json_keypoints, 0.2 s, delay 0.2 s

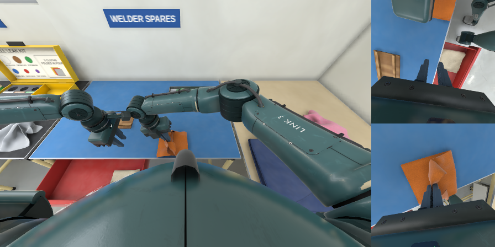R 400 84 853, 0 -34 -94, -1 -94 34, 3. L 353 252 915, 9 -9 -99, -100 0 -9, 22. Base. Head 0 52. Camera 105 0 1336, 62 0 -78, 0 -100 0
{"right": {"points": [400.2, 124.7, 966.4, 399.9, 94.9, 849.6, 399.8, 73.2, 857.4]}, "left": {"points": [342.0, 262.3, 1034.0, 332.1, 251.7, 913.1, 374.1, 251.7, 917.0]}, "base": [0.0, 0.0, 0.000], "head": [0.000, 0.899]}

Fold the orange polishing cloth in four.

{"right": {"points": [400.0, 144.5, 946.8, 399.9, 110.3, 831.3, 399.9, 91.6, 838.6]}, "left": {"points": [341.8, 262.4, 1034.2, 331.9, 251.7, 913.3, 373.9, 251.7, 917.2]}}
